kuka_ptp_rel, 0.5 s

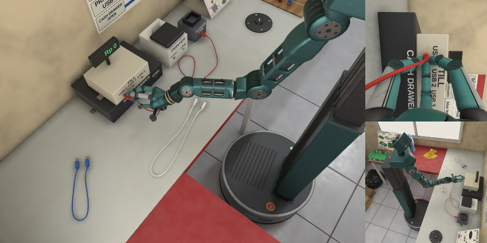R joints -23 15 75 19 -38 13, 646 236 910, 97 25 -2, 14 -47 87, 0, tips 0 -12 151, 10 6 151, 0 0 148. Torso joints 695. Base. Camera 105 759 1918, 25 -43 -87, -89 -46 -3

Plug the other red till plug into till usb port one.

PTP_REL {A1 0.09, A2 0.44, A3 -0.67, A4 0.21, A5 0.20, A6 -0.28}
GRIP(12.3)
SET_thumb({thumb_x 0.0, thumb_y 3.6, thumb_z -2.6})
SET_index({index_x -4.2, index_y -2.1, index_z -4.3})
SET_middle({middle_x 4.1, middle_y -2.2, middle_z -3.7})
